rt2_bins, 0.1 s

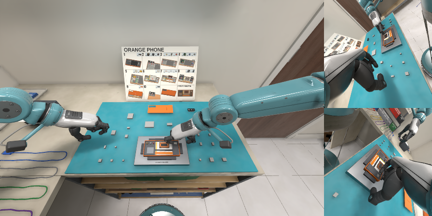R 385 -73 34, 6 -2 -100, 0 100 -2, 35, tips 15 13 110, 15 81 112, 6 43 74. L 382 246 95, 0 0 -100, -43 90 0, 14, tips 17 -27 106, 18 -67 108, 6 -43 74. Base. Head 0 46. Camera 168 0 466, 70 0 -72, 0 -100 0

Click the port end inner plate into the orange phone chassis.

0 125 129 129 128 128 128 163 128 128 128 128 128 128 128 128 128 128 128 128 128 128 128 219 128 128 128 128 128 128 128 128 128 128 128 128 128 128
